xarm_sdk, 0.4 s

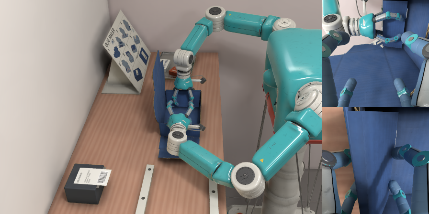R 474 -141 918, 1 7 -100, 72 69 5, 61, tips 0 -37 123, 37 0 123, 0 37 123, -37 0 123. L 478 67 1009, -1 -100 -8, -68 6 -73, 92, tips 0 53 123, 52 0 123, 0 -52 123, -52 0 123. Base. Camera 411 1330 1928, 9 -81 -58, -100 -8 -4
right.set_servo_cartesian([474.2, -140.8, 917.8, 177.0, -2.5, 134.2])
right.set_gripper_position(409)
right.move_thumb(0.0, -37.0, 122.9)
right.move_index(37.1, 0.0, 123.3)
right.move_middle(0.0, 37.1, 122.9)
right.move_ring(-36.9, 0.0, 122.8)
left.set_servo_cartesian([478.1, 66.8, 1008.7, -96.0, -42.7, -176.6])
left.set_gripper_position(620)
left.move_thumb(0.0, 52.9, 123.0)
left.move_index(52.4, 0.0, 123.1)
left.move_middle(0.0, -52.4, 123.1)
left.move_ring(-52.1, 0.0, 123.5)
base.move(0.0, 0.0, 0.0)

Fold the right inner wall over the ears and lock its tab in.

right.set_servo_cartesian([475.1, -147.6, 919.3, 170.1, -9.1, 134.9])
right.set_gripper_position(331)
right.move_thumb(0.0, -27.5, 123.1)
right.move_index(36.0, 0.0, 123.3)
right.move_middle(0.0, 37.2, 123.9)
right.move_ring(-20.6, 0.0, 123.0)
left.set_servo_cartesian([478.3, 66.0, 1002.9, -96.5, -43.3, -176.4])
left.set_gripper_position(627)
left.move_thumb(0.0, 54.1, 122.5)
left.move_index(52.5, 0.0, 122.7)
left.move_middle(0.0, -52.7, 123.1)
left.move_ring(-60.6, 0.0, 121.8)
